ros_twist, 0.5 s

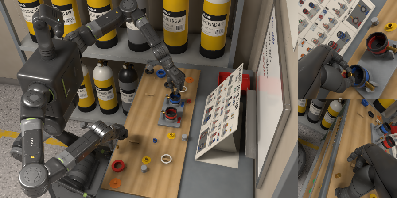R 328 -149 884, 0 0 -100, 21 98 0, 47, tips 15 4 124, 15 89 125, 6 44 74, -10 41 66, -22 39 59. L 545 179 936, 0 1 -100, -88 48 1, 2, tips 15 -33 124, 16 -57 125, 6 -44 72, -10 -40 63, -22 -40 57. Base. Camera 735 -979 2049, -19 68 -70, 97 23 -5

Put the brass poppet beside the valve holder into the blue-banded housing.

right_twist: {linear: {x: -0.001, y: 0.000, z: -0.003}, angular: {x: 0.00, y: 0.00, z: 0.00}}
right_gripper: {position: 0.045}
right_thumb: {thumb_x: 0.000, thumb_y: 0.005, thumb_z: 0.000}
right_index: {index_x: 0.000, index_y: -0.005, index_z: 0.000}
right_middle: {middle_x: 0.000, middle_y: 0.000, middle_z: 0.000}
right_ring: {ring_x: 0.000, ring_y: 0.000, ring_z: 0.000}
right_little: {little_x: 0.000, little_y: 0.000, little_z: 0.000}
left_twist: {linear: {x: 0.004, y: -0.001, z: -0.005}, angular: {x: -0.01, y: -0.01, z: -0.02}}
left_gripper: {position: 0.000}
left_thumb: {thumb_x: 0.000, thumb_y: 0.000, thumb_z: 0.000}
left_index: {index_x: 0.000, index_y: 0.000, index_z: 0.000}
left_middle: {middle_x: 0.000, middle_y: 0.000, middle_z: 0.000}
left_ring: {ring_x: 0.000, ring_y: 0.000, ring_z: 0.000}
left_little: {little_x: 0.000, little_y: 0.000, little_z: 0.000}
cmd_vel: {linear: {x: 0.000, y: 0.000}, angular: {z: 0.000}}
